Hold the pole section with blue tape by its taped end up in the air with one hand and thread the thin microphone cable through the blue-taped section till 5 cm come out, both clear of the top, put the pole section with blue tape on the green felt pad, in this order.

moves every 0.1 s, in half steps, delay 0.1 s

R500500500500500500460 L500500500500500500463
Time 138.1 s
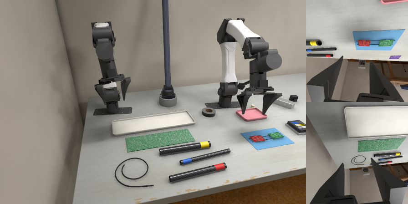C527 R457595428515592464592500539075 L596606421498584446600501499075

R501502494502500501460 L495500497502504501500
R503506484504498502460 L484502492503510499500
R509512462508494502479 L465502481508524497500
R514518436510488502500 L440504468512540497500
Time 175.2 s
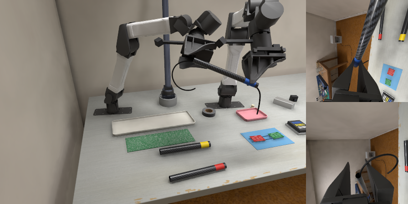C527 R519542394484523404480595526044 L569557385499574433491567574015

R503500508
R507502519
R510504540
R510504560501500498500
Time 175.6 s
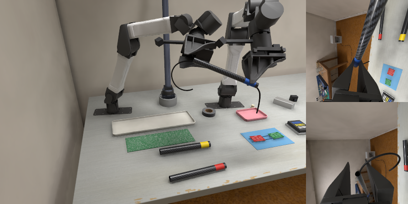C527 R520542397484523404481595526044 L569557385499574433491567574015

R481510564510498489500
R441520556521496479500
R405530544531498466500 L496504503501502498500
R385532535534502454500 L489512510503508495500
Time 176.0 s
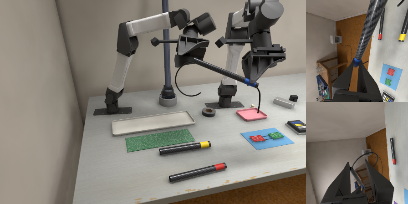C527 R509547409492539408497592540044 L568558385499574433492566574015

R382538511535512448500 L478524523507518490500
R386548484534524445500 L467532538509530486500
R398556459532538446500 L455538550511544481500
R406560445532546446500 L446544559514556480500
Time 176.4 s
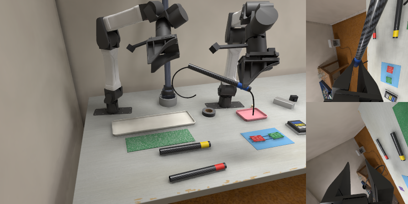C527 R489555407494558419532578554044 L563564391494579439512561578015

R413558440529550447500 L440550563517564482500
R413554440524550447500 L440554567519566482500
R411552439523552447500 L438556566521568483500
R411550439520554448500 L438558562524570482500
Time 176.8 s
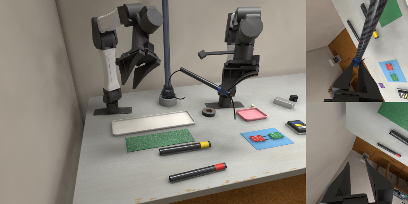C527 R469568393493576435578545544044 L550576405480588457558546567015

R412552437520554448500 L435558558524572482500
R418552440517552449500 L433552555519572482500
R426546446513546453500 L425544547515574483500
R438536453510538460500 L420538540508574482500
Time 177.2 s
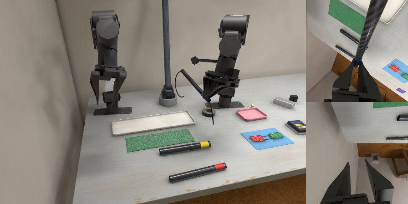C527 R455577384498583444597516520044 L539585414476594477586531541015

R452522465507526470500 L413532530501576483500
R470514475505518480500 L410530529497576483500
R484508486 L406528522492574485500
L404528522488574488500
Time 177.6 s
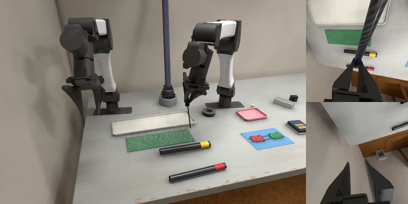C527 R448580379503585447600501507044 L521591419478596486597521492015

L403528519484574492500
L402530516483576494500
L398530515479574497500
L394528515478574501500
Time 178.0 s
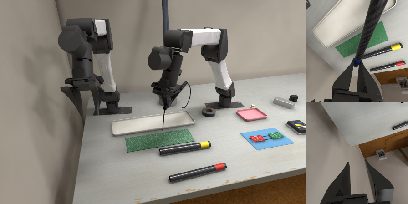C527 R448581379503585447600501507044 L502597422474595485581514443015

L394528519477574502500
L393532516475572506500
L408550503478566505500
L430574489481560502500
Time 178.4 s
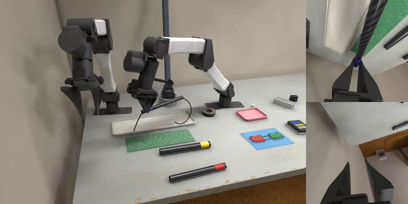C527 R448581379503585447600501507044 L482603425463592485545504411015

L465592480490542498500
L505600471497522496500
L525594474502508496500
L532582478502504496500
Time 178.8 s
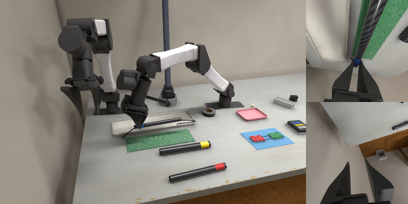C527 R448581379503585447600501507044 L480622420462592489527499404015

L526558481
L521538483498500504500
L516526485
L516528490499498502500
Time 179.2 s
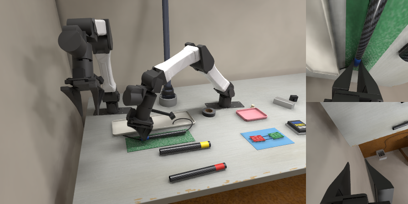C527 R448581379503585447600501507044 L483629417460591489526500403015

L517528492
L517528492
hold
hold
L511518496500500496525
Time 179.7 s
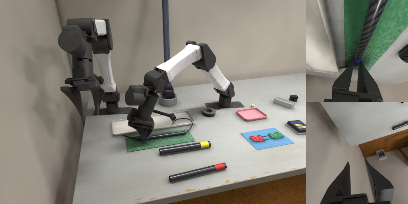C527 R448581379503585447600501507044 L483630417458590488526500403015

L508512497
L508514497502498496500
L509512495
L511508496
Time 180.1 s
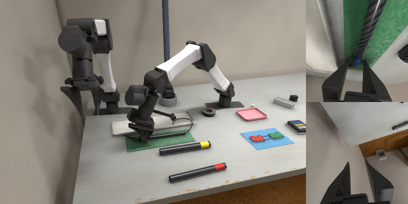C527 R448581379503585447600501507044 L483630417458590488526500404040

L515502496501500494500
L514476498
L513444501501500498500
L517420510
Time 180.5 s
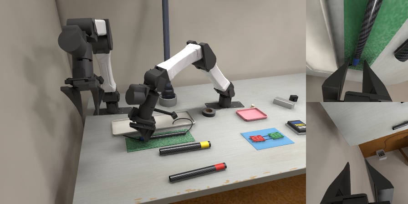C527 R448581379503585447600501507044 L485625417460591489526500403040

L533406524
L548404534
L561408539
L560426546499500502500
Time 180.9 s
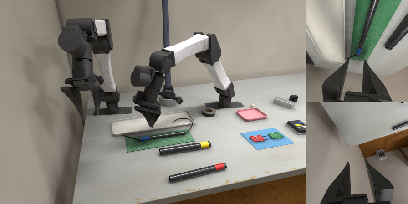C527 R448581379503585447600501507044 L493608423459591489526500403040

L557442540
L541460530
L528474520
L514486513
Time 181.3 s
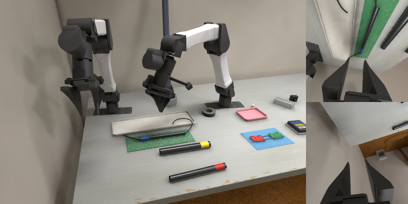C527 R448581379503585447600501507044 L501600429459591489526500403040

L508492506
hold
hold
hold
